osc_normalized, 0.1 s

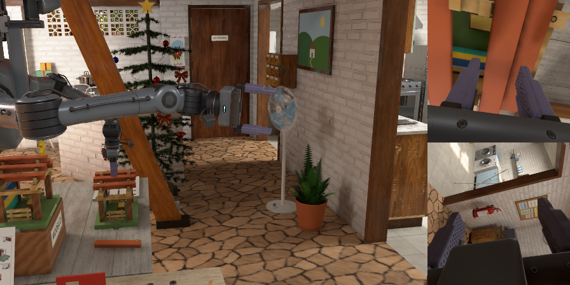R 754 -560 1499, 87 -49 -10, 3 -14 99, 94. L 393 495 1042, 0 0 -100, -9 -100 0, 46. Base. Camera 346 -1550 1692, 25 94 -25, 97 -26 -1

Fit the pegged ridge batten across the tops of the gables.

[0.000, 0.000, 0.000, 0.000, 0.000, 0.000, -1.00, -0.005, -0.107, 0.010, 0.001, -0.003, -0.022, 0.02, 0.000, 0.000, 0.000]
